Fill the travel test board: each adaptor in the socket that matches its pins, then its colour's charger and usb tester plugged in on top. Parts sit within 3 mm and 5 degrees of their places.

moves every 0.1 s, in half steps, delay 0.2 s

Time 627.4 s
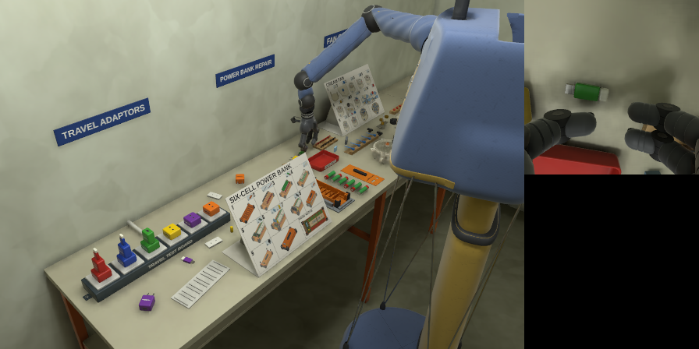C533 R553774747507599512549486586030t500473658i515526660m485525660e626626774

R501452498
R501436498
R500440496e511468504
R500460496e502478501
R499484497e498498499
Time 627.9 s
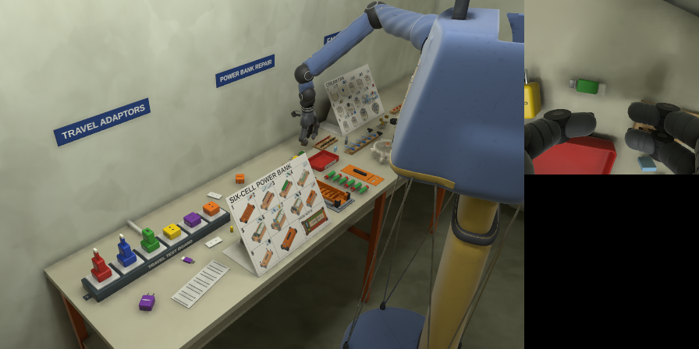C533 R553763747507599512549486586030t500473658i515526660m485525660e629620775

Re500504500
R501498498
B499500500
B491503500
B478509500
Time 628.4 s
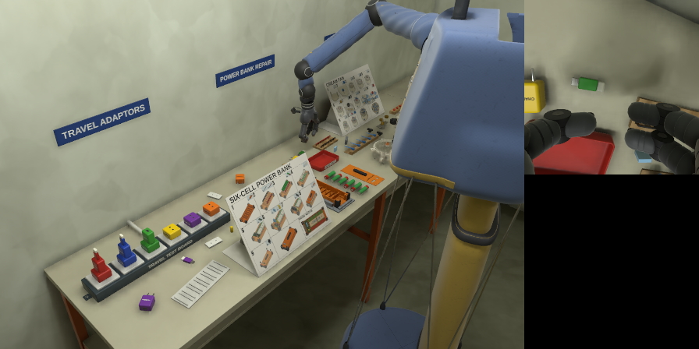C533 R553762747507599512549486586030t500473658i515526660m485525660e629619775

B464515500
B455518500
B452518501
B458516501
B469512500
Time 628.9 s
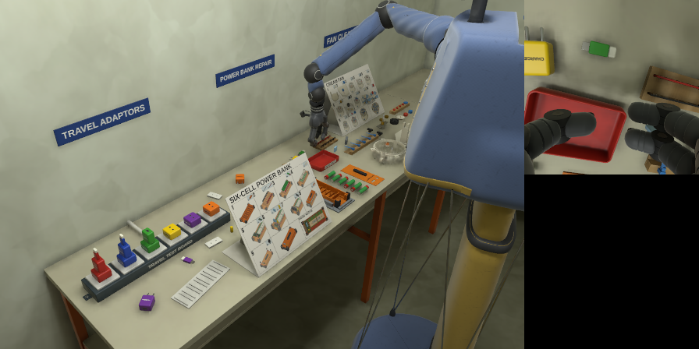C533 R567760732507599513549486586030t500473658i515526660m485525660e643619761

B485506499
hold
hold
hold
hold
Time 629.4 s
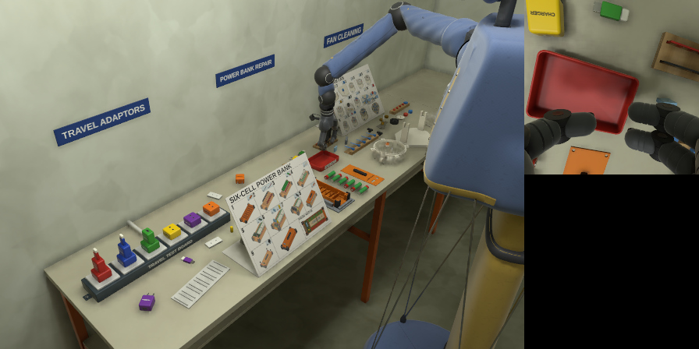C533 R572763728508599512549486586030t500473658i515526660m485525660e648619754

hold
hold
hold
hold
hold
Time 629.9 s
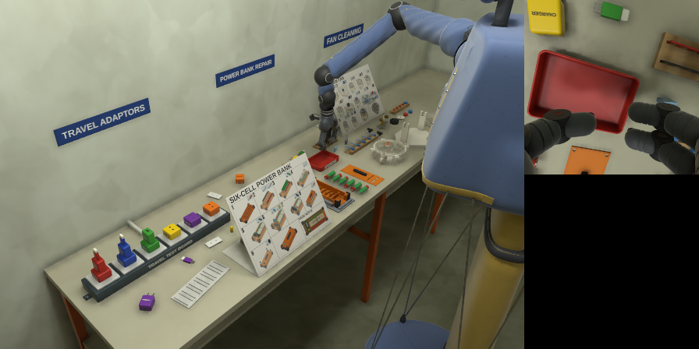C533 R573761726507599512549486586030t500473658i515526660m485525660e649619754

hold
R486498508501514503500t500499500i500501500m500502500
R470502520501532505500
R455506529499560509500
R450508533500582512500i500501500
